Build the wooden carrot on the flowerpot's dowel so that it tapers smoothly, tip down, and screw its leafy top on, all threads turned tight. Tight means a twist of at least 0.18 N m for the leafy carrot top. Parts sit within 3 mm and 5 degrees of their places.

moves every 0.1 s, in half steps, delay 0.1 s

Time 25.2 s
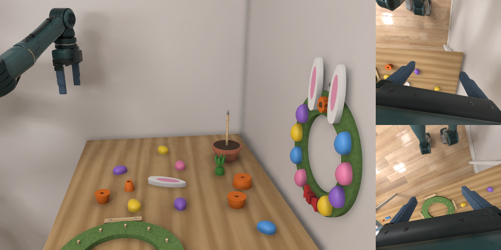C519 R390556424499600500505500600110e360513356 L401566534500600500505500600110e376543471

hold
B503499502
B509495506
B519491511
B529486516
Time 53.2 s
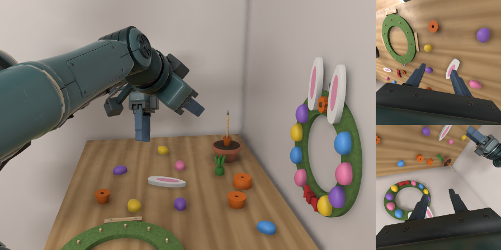C519 R497545419540554574435460565051e452522307 L462593481497591458497542591062e404574537

L437552455498436572500
L438552452499436573500
L441548454498438572500
L448544458499442566500
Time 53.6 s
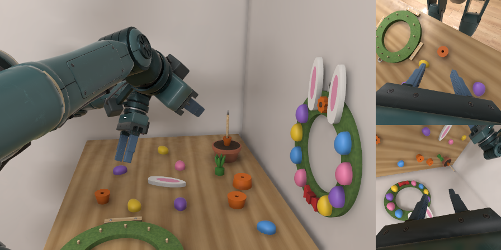C519 R497545419540554574435460565051e452522307 L450603472475584451444528578062e402579535

L461532469500456550500
L477520478498472530500
L487510489499486514500
hold
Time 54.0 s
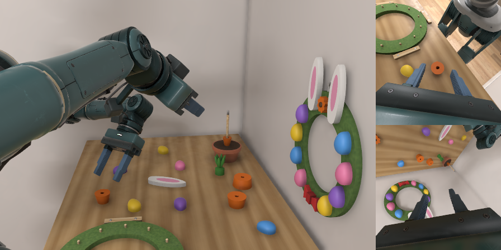C519 R497545419540554574435460565051e452522307 L442610465463571440416502554062e398584535

hold
hold
L499508498
L496518493
L492532486
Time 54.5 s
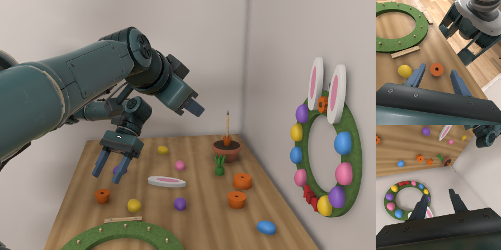C519 R497545419540554574435460565051e452522307 L441612464463571439415500552062e397585534

L491540480
L491540484501502502500
L494532489
L497522495
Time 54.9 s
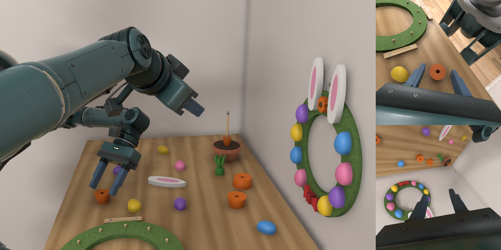C519 R497545419540554574435460565051e452522307 L439620461462571440415500553062e396588533

L498514496
hold
hold
hold
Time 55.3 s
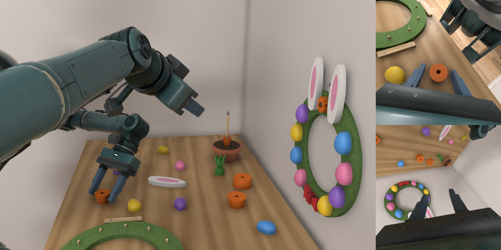C519 R497545419540554574435460565051e452522307 L439622460462571440415500553062e396589532

L500500500500500500495
hold
L500500500500500500495
L500500500500500500495
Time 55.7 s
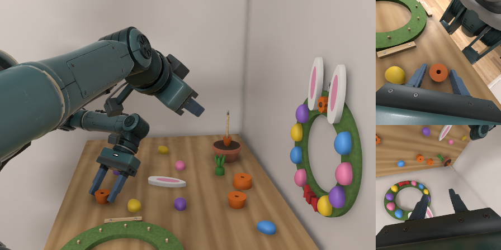C519 R497545419540554574435460565051e452522307 L439622460462571440415500553054e396589532

L500500500500500500495
L500500500500500500495
L500500500500500500495
L500500500500500500495
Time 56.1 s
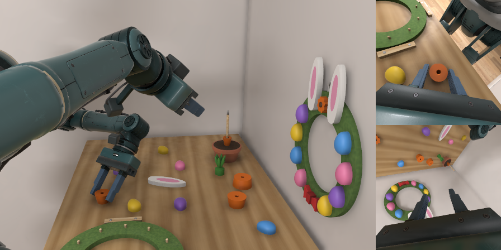C519 R497545419540554574435460565051e452522307 L439622460462571440415500553044e396589532

L500500500500500500495
L500500500500500500495
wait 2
L500494500500500500495
L500482500
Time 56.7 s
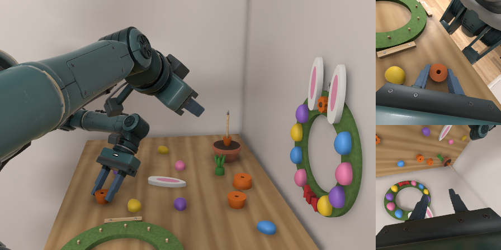C519 R497545419540554574435460565051e452522307 L439622460462571440415500553040e396589532

L502464504501500497500
L505442504502504492500
L517434514506514478500
L537442526512528459500
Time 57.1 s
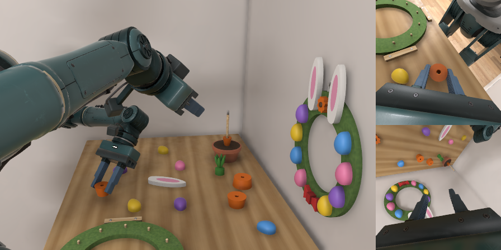C519 R497545419540554574435460565051e452522307 L439615461464572441416502554040e397586533

L552448538519540442500
L560452543523548433500
L567452544522550427500
L569452544523550424500
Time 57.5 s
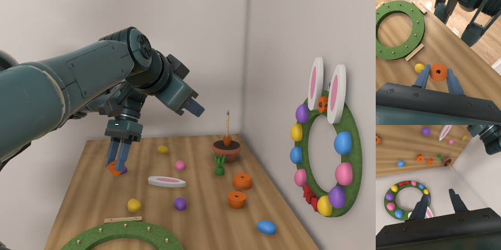C519 R498545419540554574435460565051e452522307 L451602469486591461444525579040e404576535

L568452543523550429500
L568450543522552431500
L568450543522554436500
L565454540524556444500e481476519
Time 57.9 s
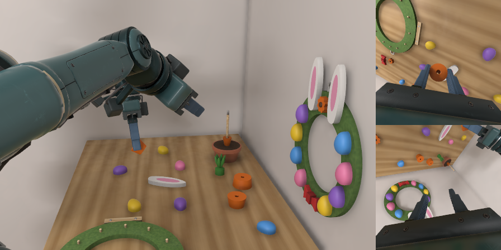C519 R498545419540554574435460565051e452522307 L464592477520594474487529595040e403572538

L565458540526558452500
L565464540529558461500
L561470542535560472500
L560474543541560480500
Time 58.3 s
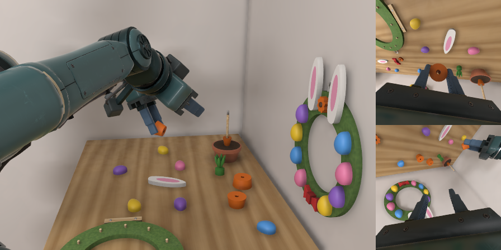C519 R497545419540554574435460565051e452522307 L480582487544587478541503591040e403566540

L560478545550560487500
L561484546556560495500
L561490549561558503500
L560492552566558512500
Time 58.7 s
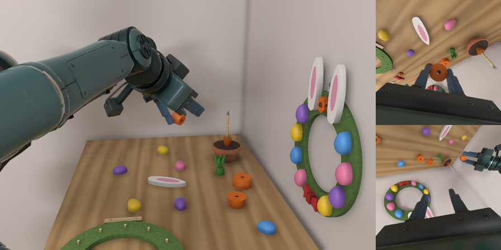C519 R497545419540554574435460565051e452522307 L491578496543589489571474565040e410561538

L558494553570558517500
L559494555572558520500
L559494555572556520500
L562492555572556520500
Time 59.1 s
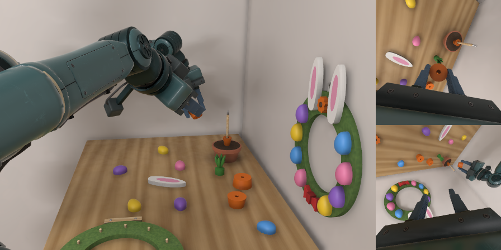C519 R498545419540554574435460565051e452522307 L504577507533592518593464512040e423552529

L563492553571556518500
L561490549569554518500
L551492540556546515500
L535494527538532511500
